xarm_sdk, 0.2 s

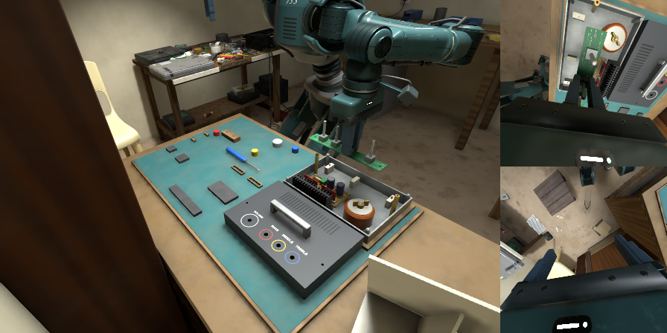R 357 -215 307, 0 0 -100, 0 100 0, 110. L 187 593 138, 1 0 -100, 91 42 1, 15. Base. Camera 501 1058 477, -16 -80 -58, -97 24 -6
right.set_servo_cartesian([356.8, -214.7, 306.8, 180.0, 0.0, 180.0])
right.set_gripper_position(850)
left.set_servo_cartesian([187.2, 592.9, 137.9, 179.3, 0.1, 114.6])
left.set_gripper_position(115)
base.move(0.0, 0.0, 0.0)

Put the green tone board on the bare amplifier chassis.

right.set_servo_cartesian([356.9, -214.8, 307.1, 180.0, 0.0, 180.0])
left.set_servo_cartesian([153.8, 599.3, 128.9, 179.5, 0.1, 114.5])
left.set_gripper_position(51)
base.move(0.1, 0.0, 0.0)
